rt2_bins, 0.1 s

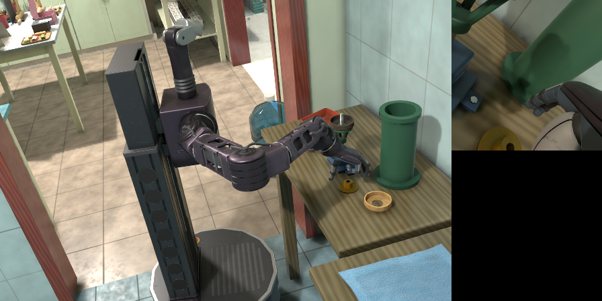R 488 -239 46, 0 0 -100, 100 2 0, 81, tips 12 -11 103, 20 89 104, 5 90 106, -8 34 55, -18 33 50. Base. Camera 205 -1309 856, -4 85 -53, 99 -4 -15

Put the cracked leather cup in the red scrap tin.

0 129 135 144 128 128 133 0 128 128 128 128 128 128 128 128 128 128 128 128 128 128 128 128 128 128
